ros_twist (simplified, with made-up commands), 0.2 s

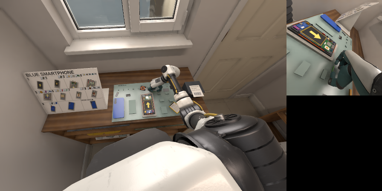R 463 -306 14, 0 0 -100, 34 94 0, 15, tips 17 26 106, 17 68 107, 7 44 74, -10 40 66, -22 40 59. Base. Camera 65 -32 708, 49 -21 -85, -39 -92 1

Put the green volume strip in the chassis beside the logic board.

twist: {linear: {x: 0.000, y: 0.001, z: 0.005}, angular: {x: 0.00, y: 0.00, z: -0.07}}
gripper: {position: 0.014}
thumb: {thumb_x: 0.000, thumb_y: 0.012, thumb_z: 0.000}
index: {index_x: 0.001, index_y: -0.010, index_z: 0.000}
middle: {middle_x: 0.000, middle_y: 0.000, middle_z: 0.000}
ring: {ring_x: 0.000, ring_y: 0.000, ring_z: 0.000}
little: {little_x: 0.000, little_y: 0.000, little_z: 0.000}
cmd_vel: {linear: {x: 0.000, y: 0.000}, angular: {z: 0.00}}
